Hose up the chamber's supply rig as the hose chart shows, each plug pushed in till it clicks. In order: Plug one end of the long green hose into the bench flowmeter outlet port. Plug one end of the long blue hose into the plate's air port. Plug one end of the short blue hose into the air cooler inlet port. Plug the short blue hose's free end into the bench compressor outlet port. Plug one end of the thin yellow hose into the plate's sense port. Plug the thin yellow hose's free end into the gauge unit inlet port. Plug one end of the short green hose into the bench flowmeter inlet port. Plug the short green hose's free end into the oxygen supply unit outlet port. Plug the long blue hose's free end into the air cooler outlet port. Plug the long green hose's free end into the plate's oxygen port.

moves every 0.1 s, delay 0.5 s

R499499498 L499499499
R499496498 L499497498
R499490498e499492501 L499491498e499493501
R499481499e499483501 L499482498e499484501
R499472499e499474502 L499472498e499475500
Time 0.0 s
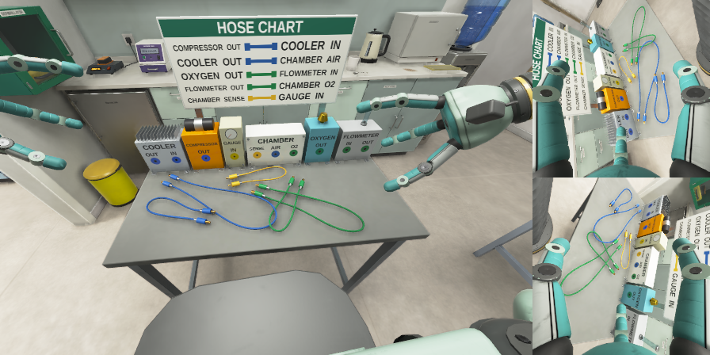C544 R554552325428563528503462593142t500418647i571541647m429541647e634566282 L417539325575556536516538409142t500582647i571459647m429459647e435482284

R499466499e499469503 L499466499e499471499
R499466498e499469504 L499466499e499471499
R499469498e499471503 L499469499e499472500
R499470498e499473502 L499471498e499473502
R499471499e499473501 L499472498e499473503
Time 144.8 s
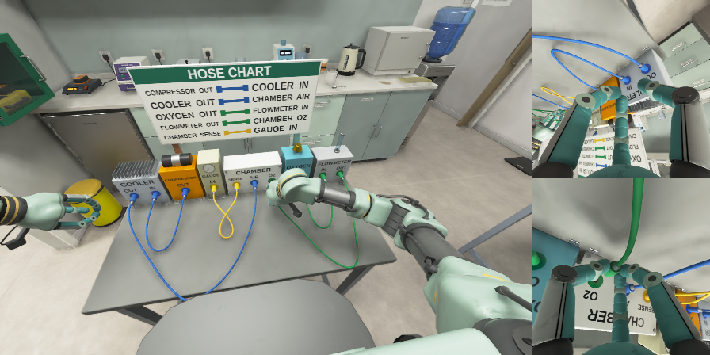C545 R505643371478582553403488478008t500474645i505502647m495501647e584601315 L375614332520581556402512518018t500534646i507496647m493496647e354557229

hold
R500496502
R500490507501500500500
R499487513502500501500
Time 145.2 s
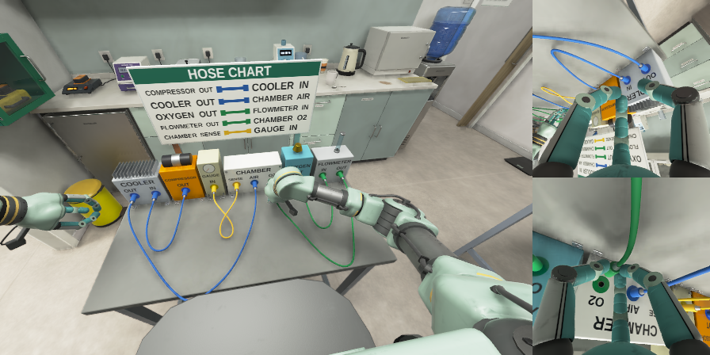C545 R505645375481582554402488485008t500474645i505502647m495501647e581602316 L375614332520581556402512518018t500534646i507496647m493496647e355557229

R498488517
R498493518
R498496517501499500500
R498498516
R498498515
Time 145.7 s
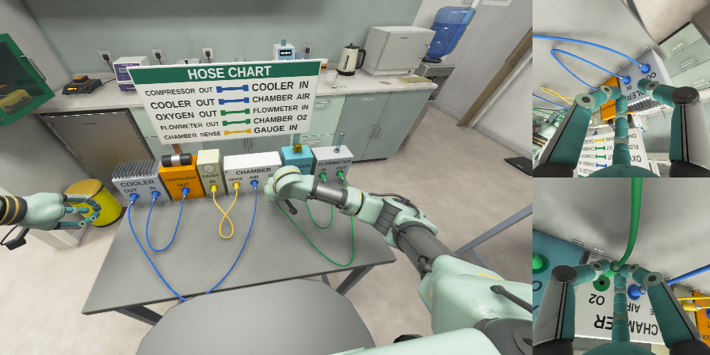C545 R505644375481582554402488485008t500474645i505502647m495501647e581601316 L375614332520581556402512518018t500534646i507496647m493496647e354557229

R498498514
R498498515t500523489i468483471m531484471
R498498514t500525487i465482466m534482467
Rt500528485i463480462m536481463
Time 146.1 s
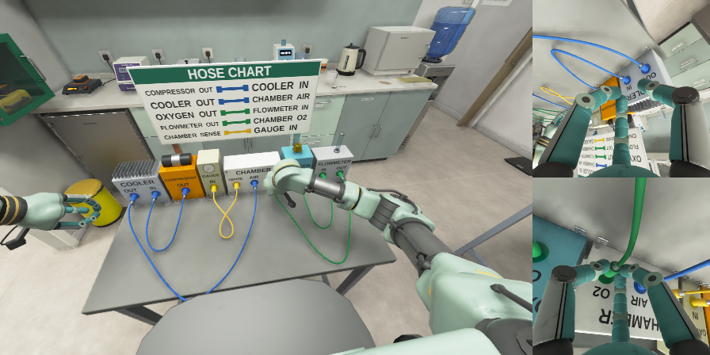C545 R504641382481581555402488484008t500474645i505502647m495501647e579599318 L375614332520581556402512518018t500534646i507496647m493496647e355557229

R499498509
hold
hold
hold
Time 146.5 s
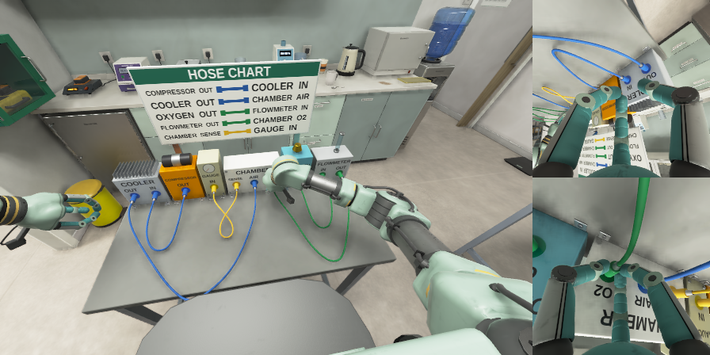C544 R503641386481581555402488484008t500475645i506501647m496501647e576599320 L375614332520581556402512518018t500534646i507496647m493496647e354557230

R500498501
R501498496
R501499495 L501499500
hold
hold
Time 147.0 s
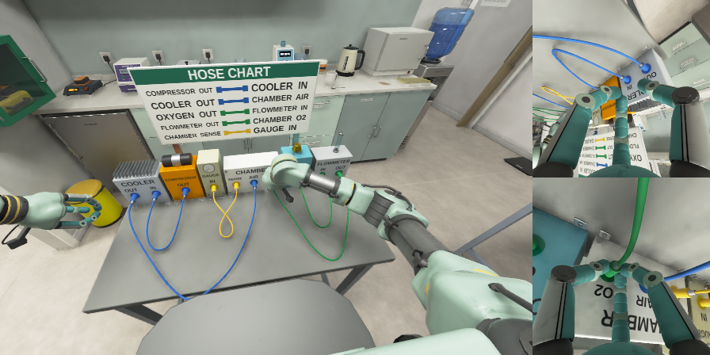C544 R502641387481581555402488484007t500474645i506501647m497500646e575598322 L375614333520581556402512518018t500534646i507496647m493496647e354558231

hold
R500498497
hold
Rt500490500i494499496m504500497
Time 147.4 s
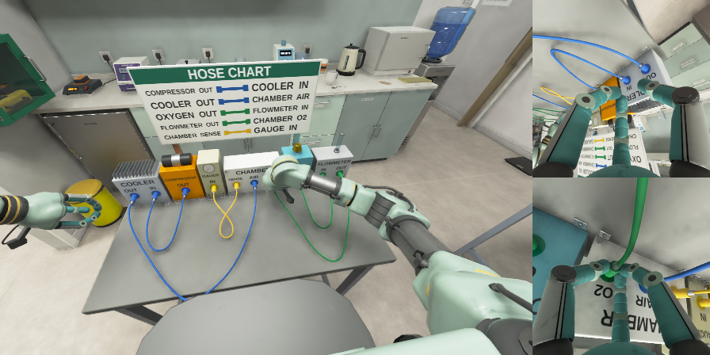C544 R503641385481581555402488484007t500474645i506501647m496500646e576599319 L375615332520581555402512518018t500534646i507496647m493496647e354558230

Rt500485500i502503500m497503500
Rt500482499
R502499498t500491500m499503500
Rt500503501
Rt500508502
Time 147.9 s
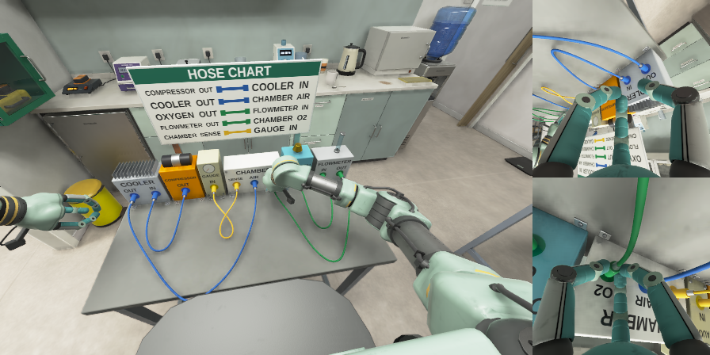C545 R503641385481581556402488484007t500475645i505501647m496501647e577599319 L375614331520581556402512518018t500534646i507496647m493496647e354557229

hold
hold
hold
hold
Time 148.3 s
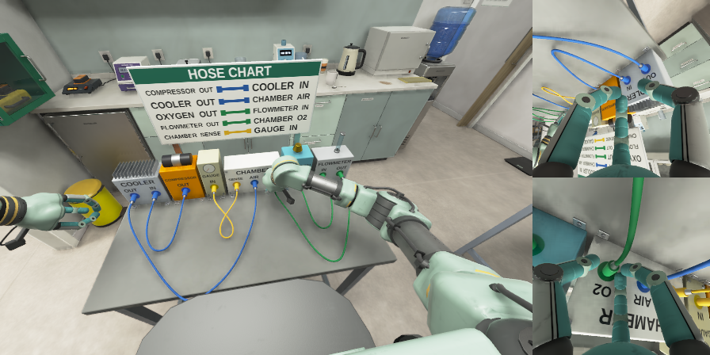C544 R503641384481581556402488484023t500458644i508504647m493503647e577599319 L375614331520581556402512518018t500534646i507496647m493496647e355557229

R502490494
R505480488
R511467477
R520459467
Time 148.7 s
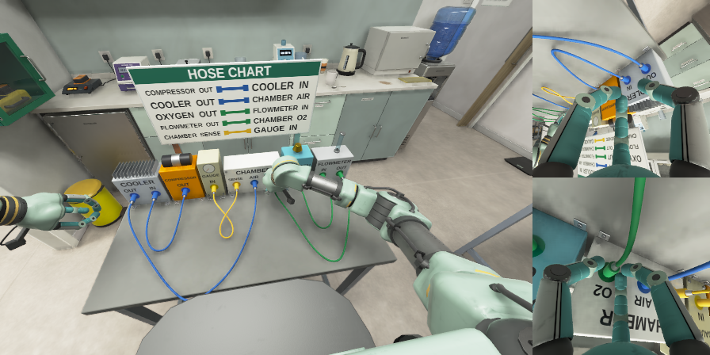C545 R503641384481581556402488484018t500466646i508504647m493503647e577599319 L375614332520581556402512518018t500534646i507496647m493496647e355557229

R531459459
R542463456
R551470458
R555475463
R549480472
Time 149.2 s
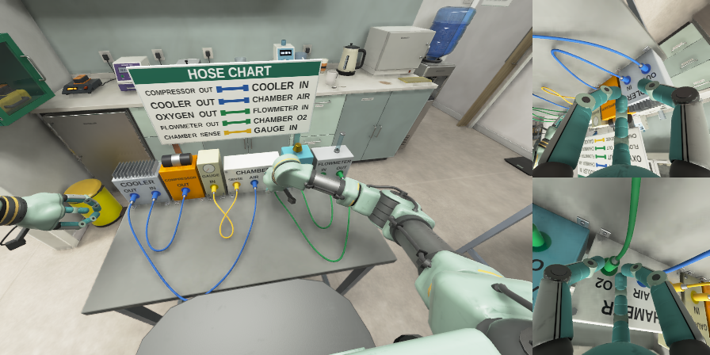C545 R504637382481581556402488484018t500466646i508504647m493503647e579597319 L375614331520581556402512518018t500534646i507496647m493496647e355557229

R539483480
R524489489
R512493495
hold
